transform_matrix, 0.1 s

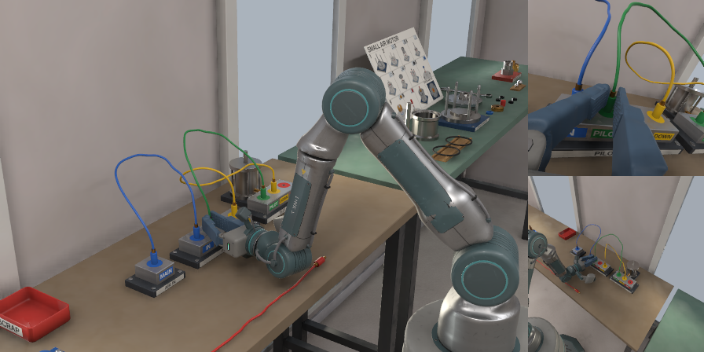R 635 -160 922, 84 -54 1, -54 -84 0, 12. Camera 169 1268 1664, 21 -90 -39, -97 -23 0
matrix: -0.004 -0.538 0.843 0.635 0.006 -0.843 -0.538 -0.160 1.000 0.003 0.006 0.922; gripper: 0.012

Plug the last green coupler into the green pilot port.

matrix: -0.001 -0.539 0.843 0.634 0.005 -0.843 -0.539 -0.161 1.000 0.004 0.004 0.922; gripper: 0.027
